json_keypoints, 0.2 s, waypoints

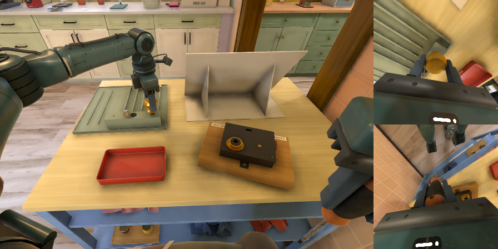R 259 -120 266, -1 -1 -100, 4 100 -1, 33. L 559 324 100, 1 0 -100, -71 -70 -1, 49. Base. Head 19 42. Camera 108 28 471, 70 25 -67, 33 -94 0
{"right": {"points": [260.1, -119.7, 386.3, 257.8, -146.9, 266.4, 259.7, -93.7, 266.1]}, "left": {"points": [558.2, 323.4, 220.4, 534.6, 299.3, 100.1, 583.8, 348.0, 100.6]}, "base": [0.0, 0.0, 0.000], "head": [0.340, 0.733]}

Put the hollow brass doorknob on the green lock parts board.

{"right": {"points": [260.0, -119.7, 386.5, 258.3, -130.4, 266.6, 259.0, -110.4, 266.5]}, "left": {"points": [558.2, 323.5, 215.4, 538.2, 302.8, 95.2, 580.2, 344.5, 95.6]}, "base": [-0.1, 0.1, 0.000], "head": [0.338, 0.732]}
